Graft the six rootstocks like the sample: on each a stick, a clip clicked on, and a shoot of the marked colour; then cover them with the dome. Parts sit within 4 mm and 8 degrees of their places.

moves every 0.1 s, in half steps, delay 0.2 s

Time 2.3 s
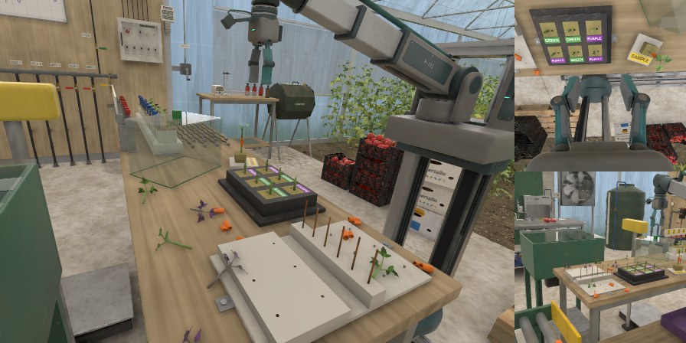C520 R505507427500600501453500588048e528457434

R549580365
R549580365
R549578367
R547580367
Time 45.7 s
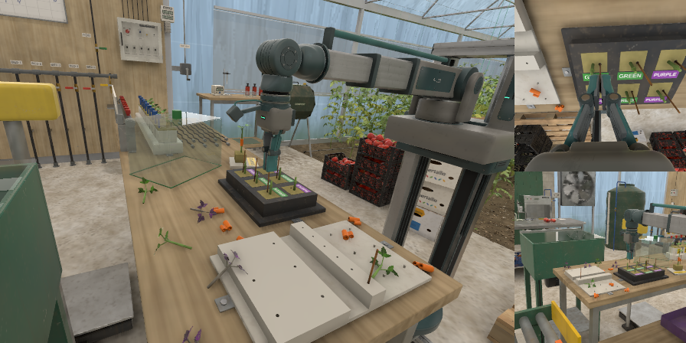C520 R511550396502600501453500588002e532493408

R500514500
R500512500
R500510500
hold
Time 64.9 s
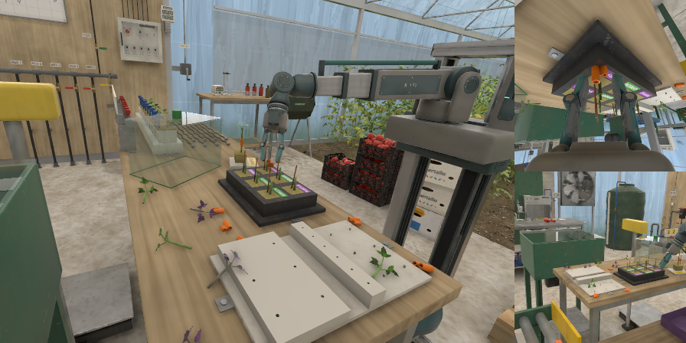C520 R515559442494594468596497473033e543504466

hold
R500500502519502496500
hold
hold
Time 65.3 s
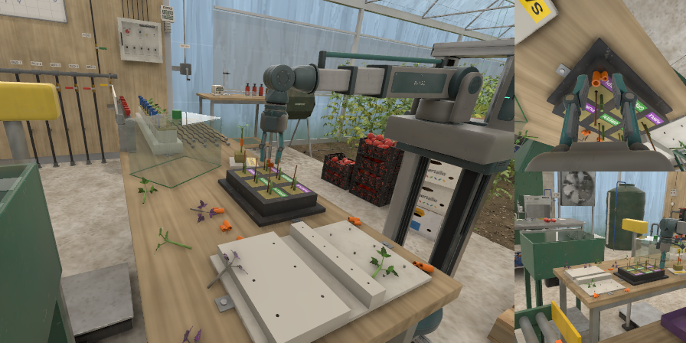C520 R515559442500600499595500469033e539501451

hold
R502512500
R502520502498502498500
R502524502
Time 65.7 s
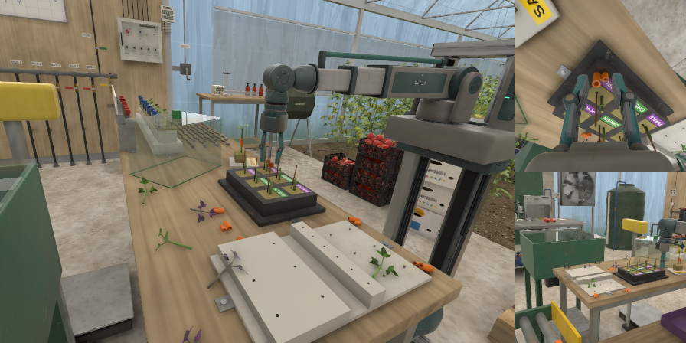C520 R515559442500600500595500469033e539501450

R502518502
R500510500500500500500
hold
R500502500
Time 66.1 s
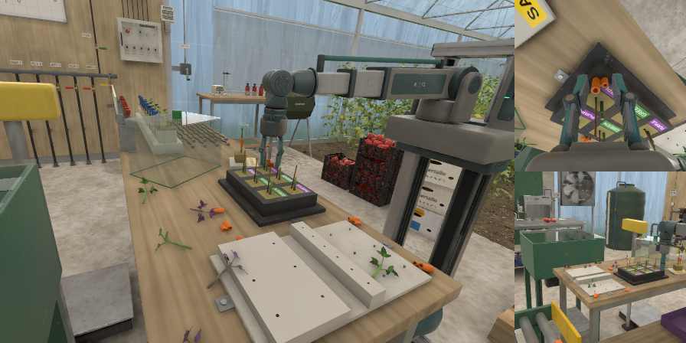C520 R516563442501600500595499469033e539504451

R500502500500500500487
hold
R500500500
hold
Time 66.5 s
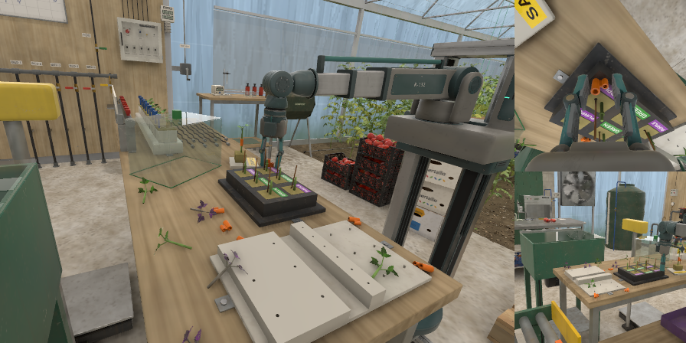C520 R516563442501600500595499469030e539505450

R500500500500500500496
hold
hold
R494480497502480500500
R489462495502458500500
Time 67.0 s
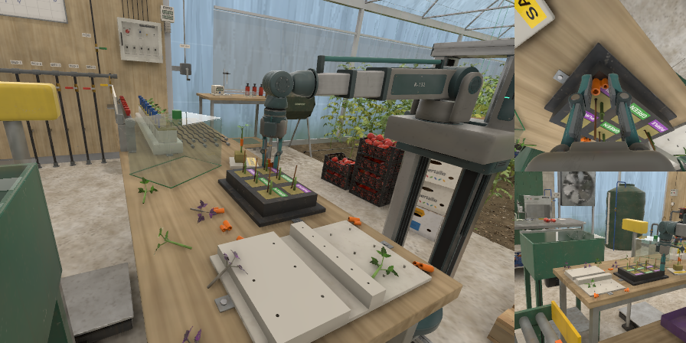C520 R516563442501600500595499469022e539505450

R481448492504432499500
R475448491506412497500
R469454488507398495500
R468458486507388495500
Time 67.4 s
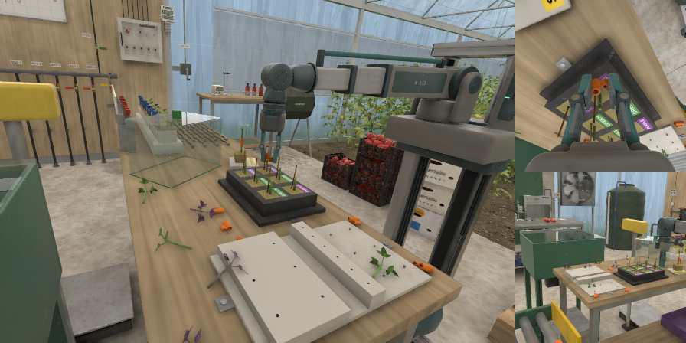C520 R514557442501600501600500492022e538501449

R468464482502384496500
R471470478501382496500
R471476474498382498500
R471480472498382498500
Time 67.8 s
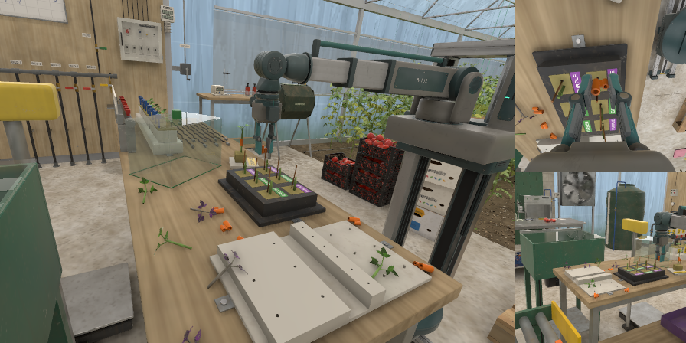C520 R508550439501600505582497557022e531494444

R474482470496382498500
R474482468496382499500
R472482466496382499500
R468482464496384499500
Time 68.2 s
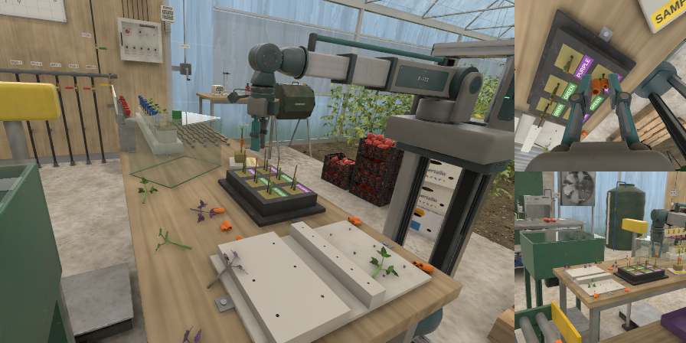C520 R504547434500600503531497595022e528491441

R467484461498390498500
R469488462499400496500
R477492473498430498500
R488496484498460498500
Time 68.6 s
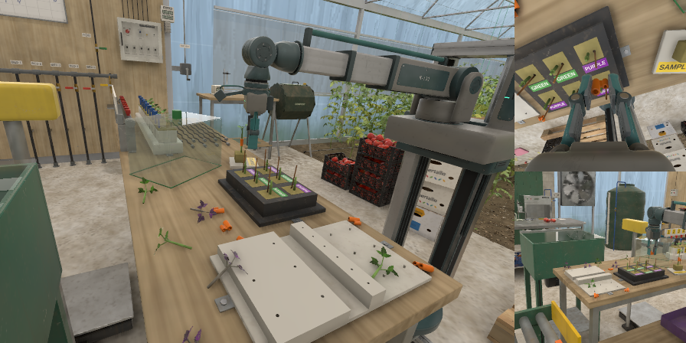C520 R499544428499600501471499596022e523489437

R495498495
hold
hold
hold
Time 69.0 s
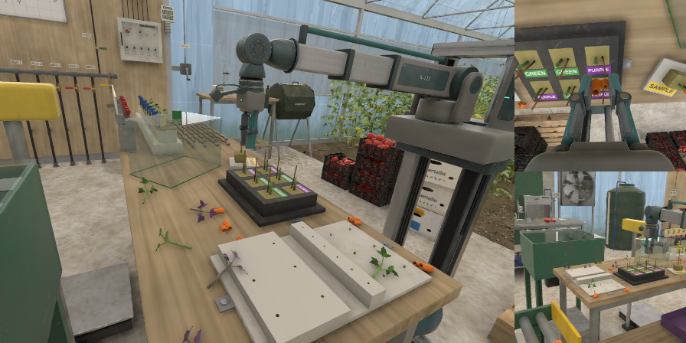C520 R497544426500600500455500589022e520488435

hold
R500504500502500500500
R498508500
R498512500502498500500
R498514502
R498514502
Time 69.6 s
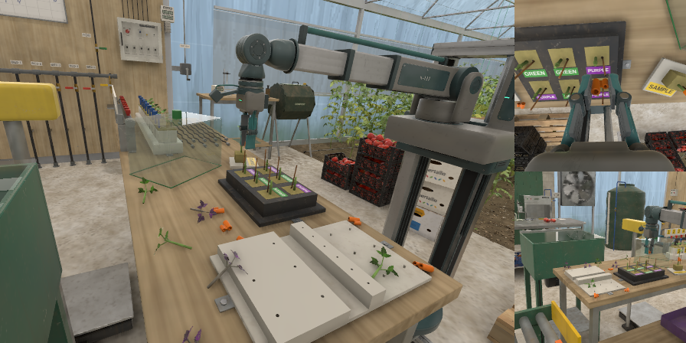C520 R497545426500600501454499589022e520489435

R498514500
R498514500
R498516498
R498516498
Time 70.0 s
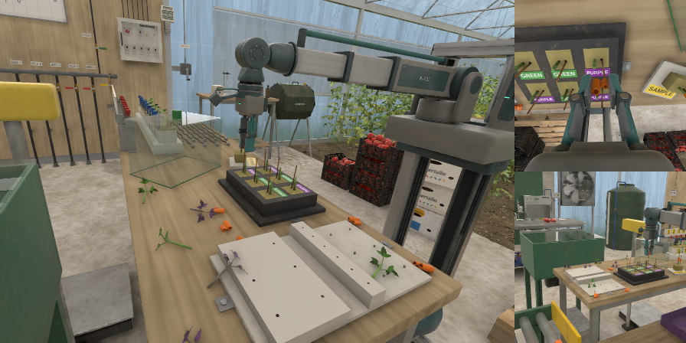C520 R497547426500600501454499589022e520491435

R498516498
R498514498
R499514496
R499514496
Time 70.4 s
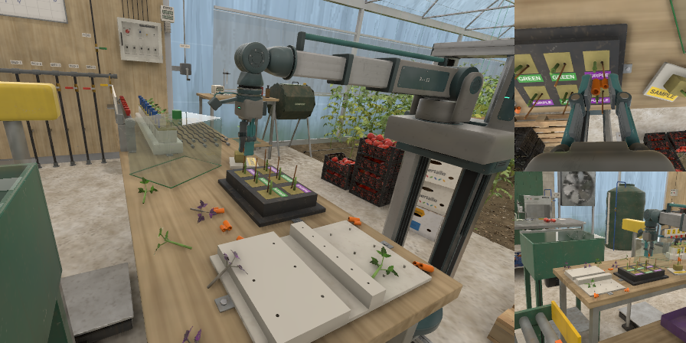C520 R496549426500600501454499589022e520493434

R499514496
R499514496
R498512498
R498514498
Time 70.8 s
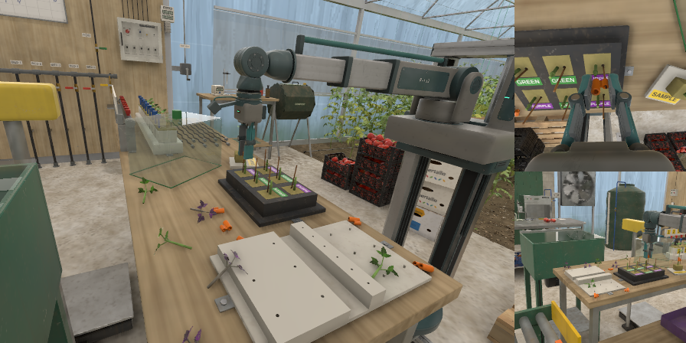C520 R496552425500600501454499589022e519495434

R500514500500500500490
R500514500
R500514500
R500516500
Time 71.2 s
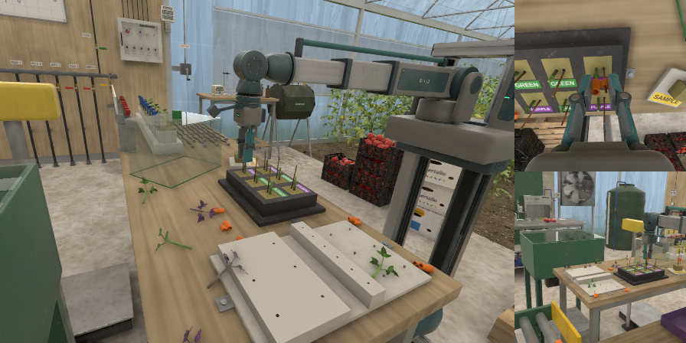C520 R496554425500600501454499589022e519497434

R500516500
hold
hold
R500502500
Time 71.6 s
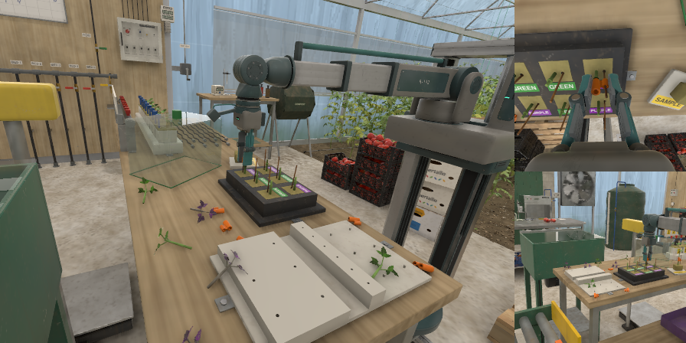C520 R496556425500600501454499589022e519499434

hold
hold
R500504500
R500508500
R500512500
R500514500
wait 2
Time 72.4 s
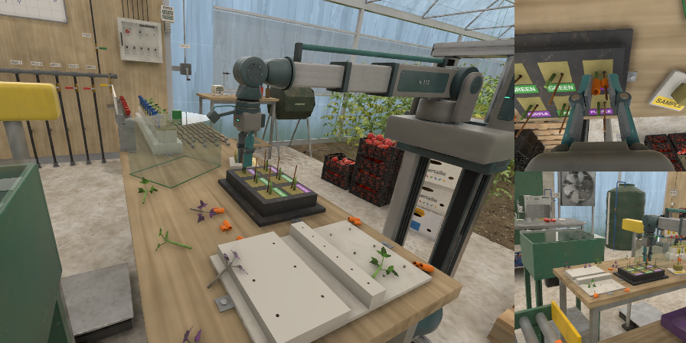C520 R496556425500600501454499589022e519499434

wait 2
R502506500
R502500500
R502498500
R502496500
hold
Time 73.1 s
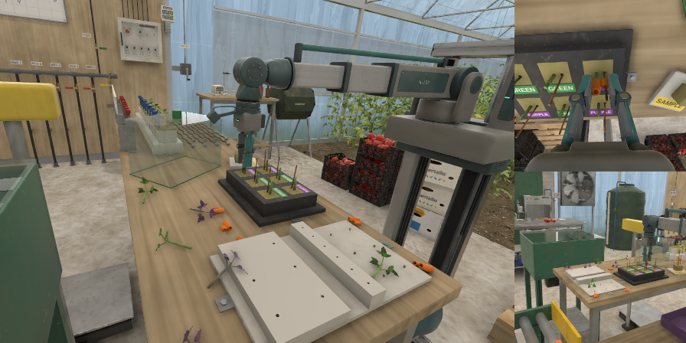C520 R496557425500600501454499589022e519499434

hold
R502496500500500498511
hold
hold
hold
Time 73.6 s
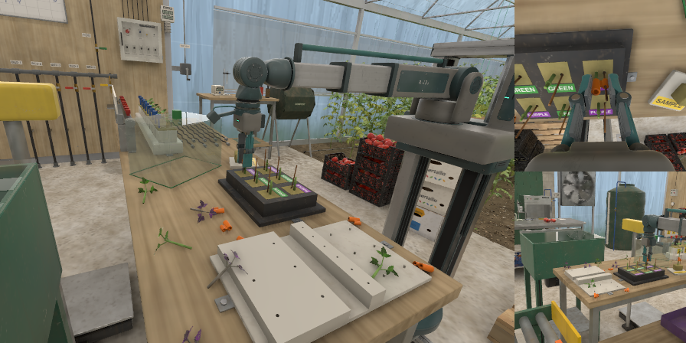C520 R496557425500600502454499589025e519499433

R498500500
hold
hold
hold
R498478500
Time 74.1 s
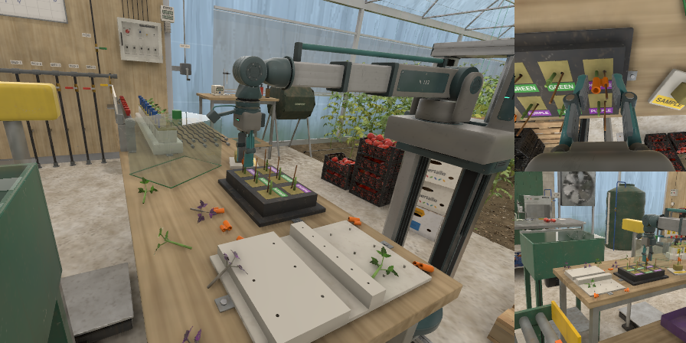C520 R496556425501600502454499589033e519499433

R496456498
R488448486502502502500
R477458473504504502500
R462480451506506503500
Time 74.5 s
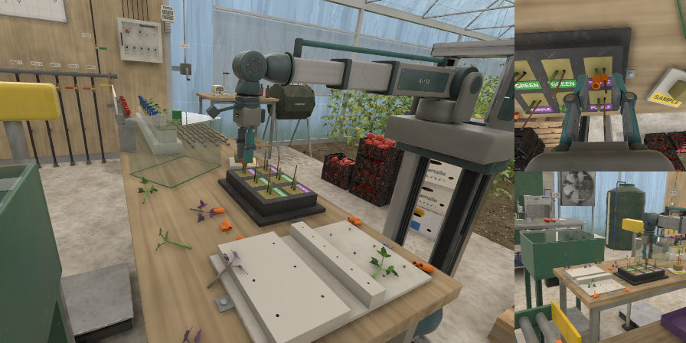C520 R496551424500600502454499589033e518495433

R449504429508508503500
R445526408508508503500
R449544393505508505500
R462556384499508504500
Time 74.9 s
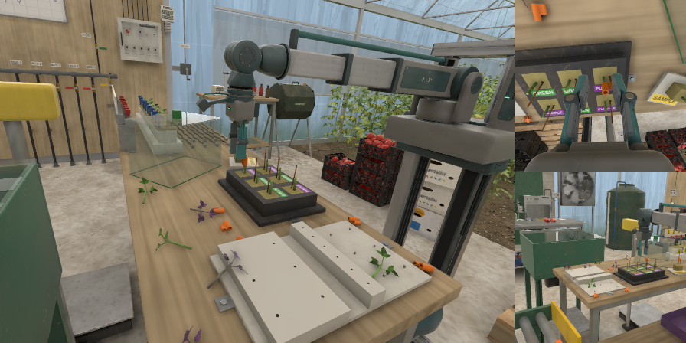C520 R489550415499600505457495590033e512494422

R477564382493508505500
R488572392487506504500
R496570407485506504500
R498552437488504502500
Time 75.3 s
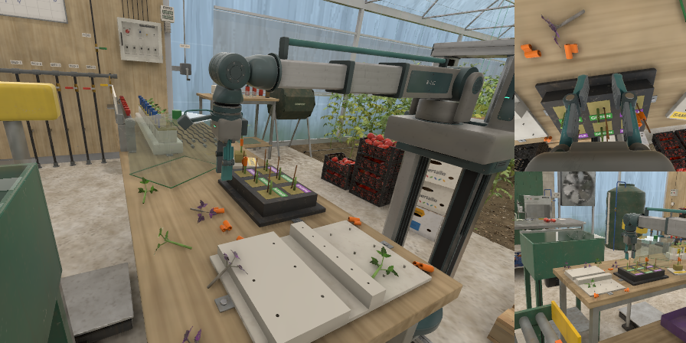C520 R484560396497600504461495592033e508502406

R500530466
hold
hold
hold
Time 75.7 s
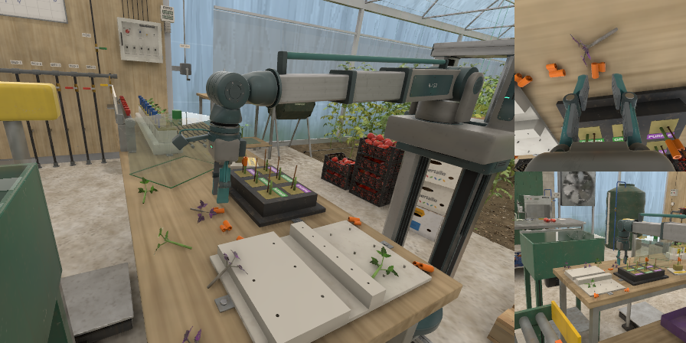C520 R484566389496600499463499593033e508508402

hold
R500516500
R500530498498498500500
R498540498
R498538498
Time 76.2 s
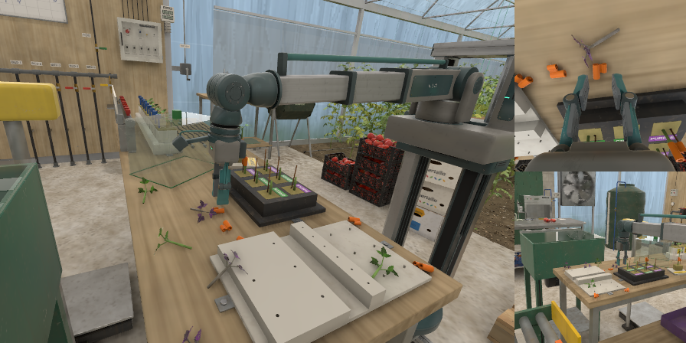C520 R484568388496600498463500593033e508509402

R498530498
R500522500
R500514500
hold
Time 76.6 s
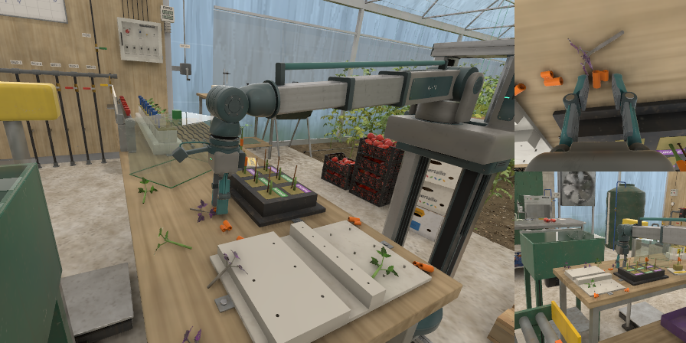C520 R484573388496600498462501593033e508513402

hold
R500500500500500500487
hold
R500500500
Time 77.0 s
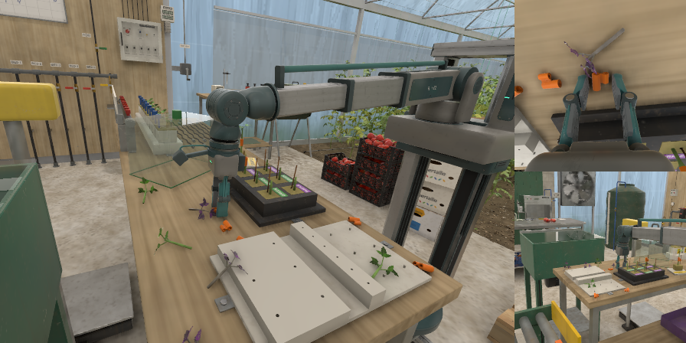C520 R484574388496600498462501593033e508515402

hold
hold
hold
R500500500500500500496
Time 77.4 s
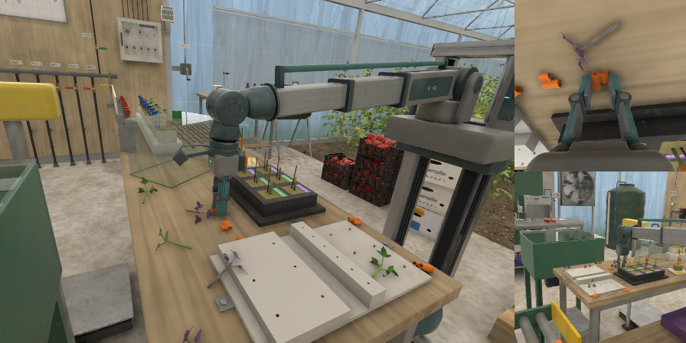C520 R484574388496600498462501593022e508515402

hold
hold
R501474496507492505500
R503448492515482510500
R508428487528466518500
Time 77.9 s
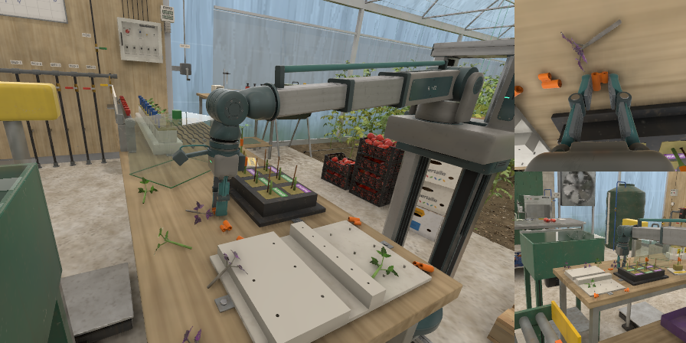C520 R484574388495600498462500592022e508514402

R516422484541450523500
R530428484555436527500
R548436486565426528500
R572446491576420524500
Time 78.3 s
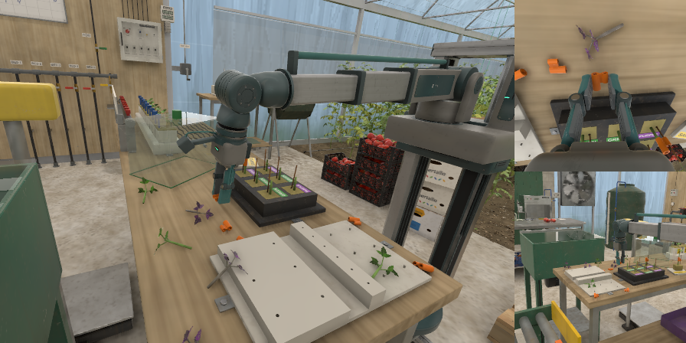C520 R486562386483597515442478579022e516506392

R591456497582420519500
R604464503587424513500
R610468506592428508500
R614470506597434500500
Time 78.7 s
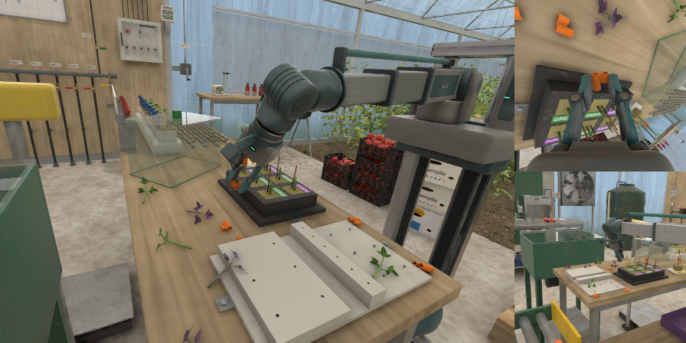C520 R499555385459582540422446531022e540507379

R614474508601438497500
R615486515604444493500
R614502524604450489500
R610522536602458487500
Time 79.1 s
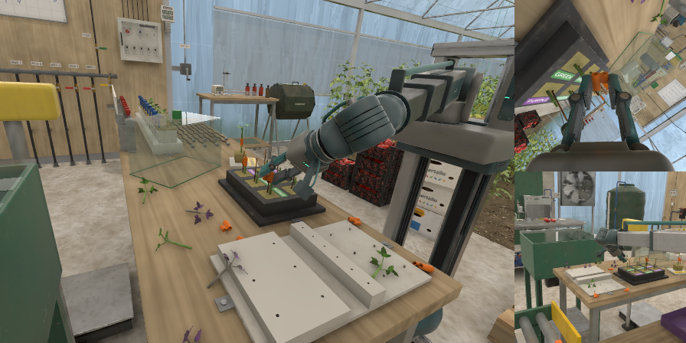C520 R517551387441554560421445471022e567517372

R605540544599464486500
R589550546586474487500
R572552539570482489500
R547548528547490492500
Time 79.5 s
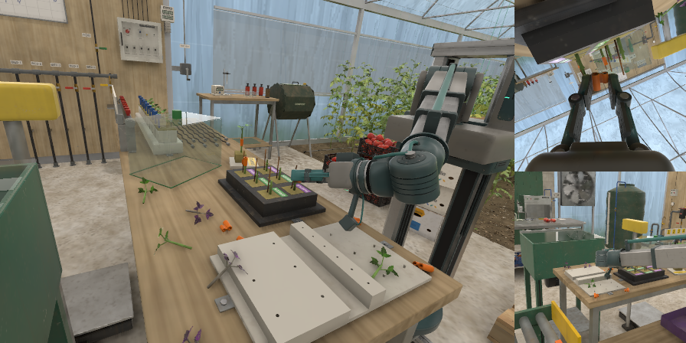C520 R534556393429523566430477433022e588536375

R528540516527494495500
R513528508
hold
hold
